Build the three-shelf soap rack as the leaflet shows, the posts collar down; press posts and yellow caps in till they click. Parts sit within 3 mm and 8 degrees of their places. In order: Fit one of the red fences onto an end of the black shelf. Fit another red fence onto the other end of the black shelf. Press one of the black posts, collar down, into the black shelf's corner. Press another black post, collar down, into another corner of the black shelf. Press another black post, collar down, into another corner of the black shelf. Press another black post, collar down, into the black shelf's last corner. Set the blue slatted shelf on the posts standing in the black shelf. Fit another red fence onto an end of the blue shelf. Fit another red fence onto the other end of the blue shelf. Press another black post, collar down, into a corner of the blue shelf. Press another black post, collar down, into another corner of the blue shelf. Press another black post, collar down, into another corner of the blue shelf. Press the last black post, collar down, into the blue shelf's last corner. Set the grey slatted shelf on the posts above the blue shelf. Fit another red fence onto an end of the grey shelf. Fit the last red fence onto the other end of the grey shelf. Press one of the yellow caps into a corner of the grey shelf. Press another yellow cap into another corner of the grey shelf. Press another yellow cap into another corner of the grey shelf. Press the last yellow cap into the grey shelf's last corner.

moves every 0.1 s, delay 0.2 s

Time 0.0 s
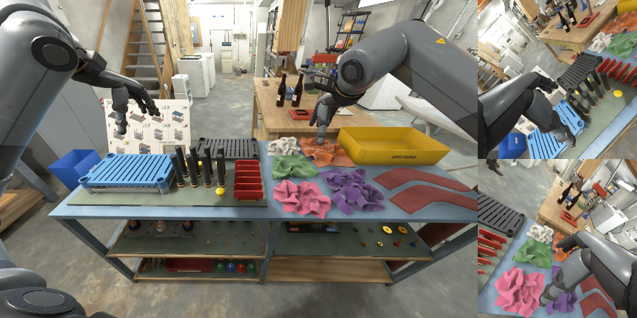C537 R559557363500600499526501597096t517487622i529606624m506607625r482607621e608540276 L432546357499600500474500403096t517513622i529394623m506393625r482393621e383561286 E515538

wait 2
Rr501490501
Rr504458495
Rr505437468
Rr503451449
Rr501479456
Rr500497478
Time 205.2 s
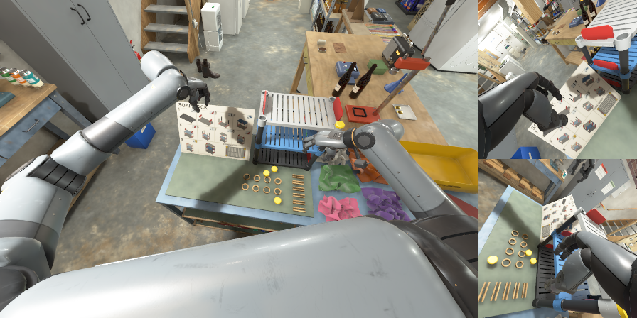C559 R569640337503600506419499559058t517509624i527583625m506584624r487540567e611590236 L462611382498600502453501412019t517478624i526429625m506456575r487460566e401578287 E490559

R481546481498503501500
R481546481499503501500
R482547482499503501500
R482547482499503501500
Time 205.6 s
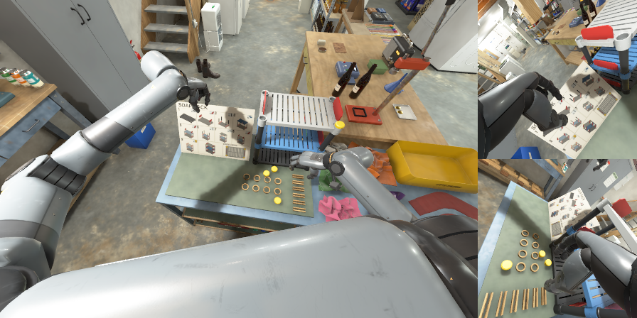C559 R562658329502600503422500563058t517509624i527583625m506584624r487540567e605596230 L462611382498600502453501412019t517478624i526429625m506456575r487460566e401578287 E490559

R482546482499503501500e477516489
R482546481499503501500e476516490
R482546482498502501500e477514493
R485542485499502501500e480512497
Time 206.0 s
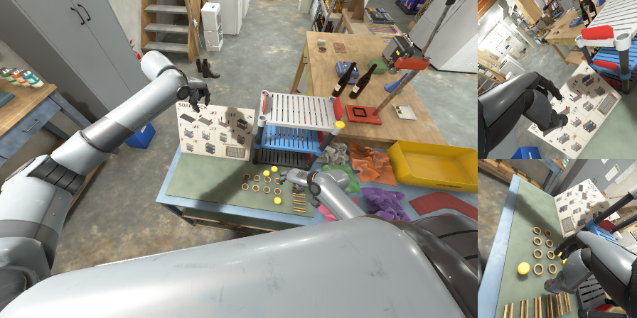C558 R554679321501600501425500567058t517509624i527583625m506584624r487540567e595603225 L462611382498600502453501412019t517478624i526429625m506456575r487460566e401578287 E490559

R488536489499502500500
R494525493
R498514497
R500507499
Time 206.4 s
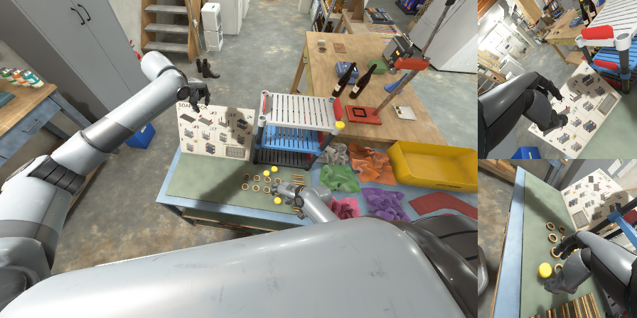C559 R549695316500600499427501568058t517509624i527583625m506584624r487540567e589607225 L462611382498600502453501412019t517478624i526429625m506456575r487460566e401578287 E490559

R500504500
hold
hold
hold
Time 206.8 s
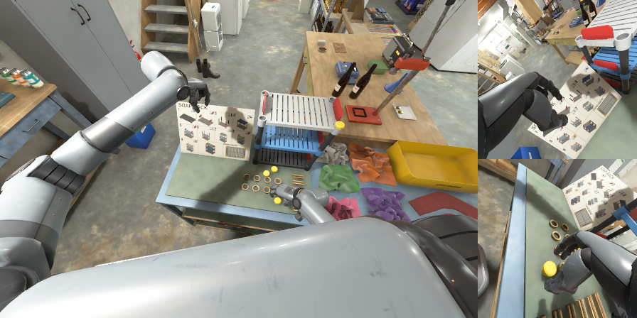C558 R549698316500600499427501568058t517509624i527583625m506584624r487540567e588608225 L462611382498600502453501412019t517478624i526429625m506456575r487460566e401578287 E490559

R499504500500500501500t500505500i500495500m500495500
R499508499
R499511500501500501500t500505500i500495500m500495500
R499512500t500504500i500495500m500495500
R500510499t500504500i500495500m500495500
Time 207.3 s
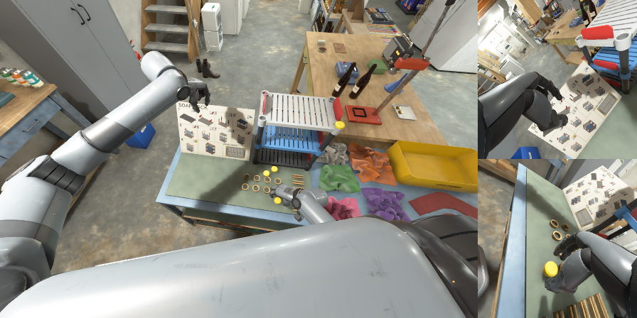C558 R548700315499600499427500568049t517513624i526579625m506579624r487540567e588608227 L462611382498600502453501412019t517478624i526429625m506456575r487460566e401578287 E490559

R500507500t500504500i500495500m500495500
R500504500t500504500i500495500m500495500
Rt500504500i500495500m500495500
Rt500504500i500495500m500495500
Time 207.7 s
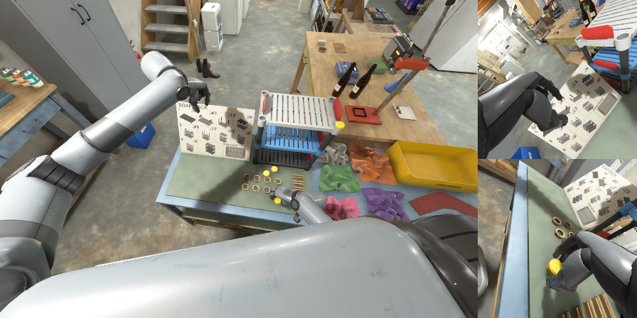C559 R548704315499600500427499568038t517518624i526573625m506573624r487540567e587609228 L462611382498600502453501412019t517478624i526429625m506456575r487460566e401578287 E490559

R500500500t500505500i500495500m500495500
Rt500501500i500495500m500495500
Rt500507499i500497499m500497499
Rt502521494i499492497m500492496r500500498
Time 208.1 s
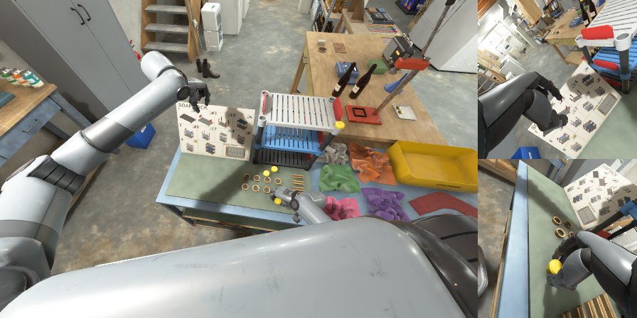C558 R548704316499600500427499568030t517521624i525567625m506567625r487540567e587609228 L462611382498600502453501412019t517478624i526429625m506456575r487460566e401578287 E490559

R500495500t503534488i499486495m500487494r500500497
R501488500t504536487i499484495m500484493r500500497
R504477503i499482494m500482493r500500497
R507468508r500500497
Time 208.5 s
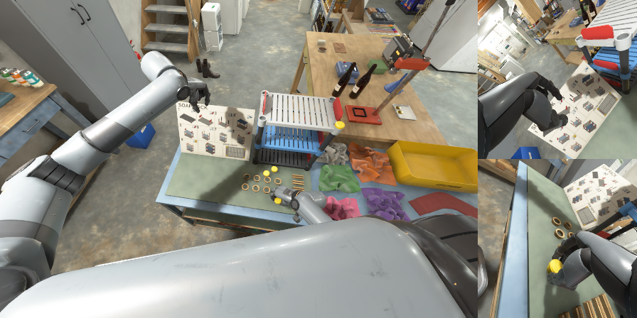C559 R548702315499600500427499568026t516524623i525567624m506567624r487540564e588608227 L462611382498600502453501412019t517478624i526429625m506456575r487460566e401578287 E490559

R511461512r500500497e511492497
R515456517r500500497
R515454518
R516453519r500501498
